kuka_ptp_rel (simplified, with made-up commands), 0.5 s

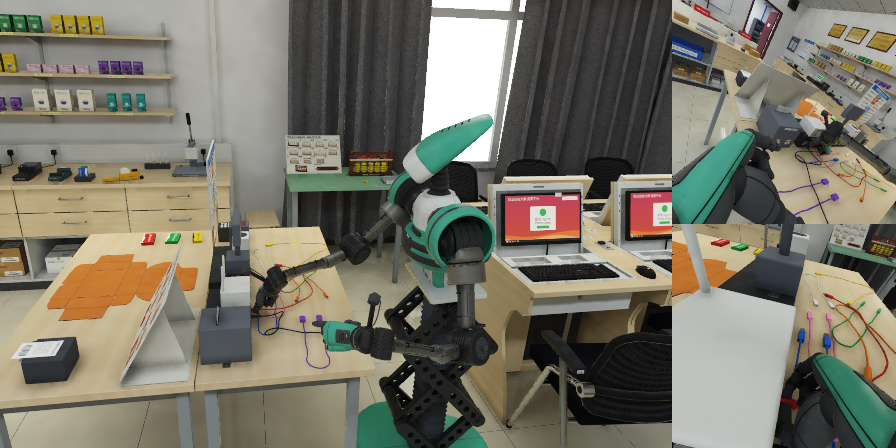R joints 48 -3 -37 51 -15 -94 136, 616 -136 22, 41 2 -91, -15 -98 -9, 0, tips 15 36 106, 18 57 108, 7 45 63, -10 43 56, -22 42 51. L joints 1 25 32 107 95 -90 13, 395 289 218, -14 -90 -40, -99 15 1, 72, tips 15 12 123, 15 -106 124, 6 -44 74, -10 -40 67, -21 -39 60. Torso joints 302. Base. Camera 605 1412 934, -16 -92 -35, -99 16 3

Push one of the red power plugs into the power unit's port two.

R: PTP_REL {A1 1.70, A2 -0.27, A3 -1.28, A4 -2.65, A5 1.55, A6 0.65, A7 1.39}
R: SET_thumb({thumb_x -1.1, thumb_y -0.8, thumb_z -1.7})
R: SET_ring({ring_x -0.9, ring_y -0.1, ring_z -1.1})
L: PTP_REL {A1 0.05, A2 0.02, A3 -0.03, A4 -0.05, A5 -0.01, A6 0.01, A7 0.01}
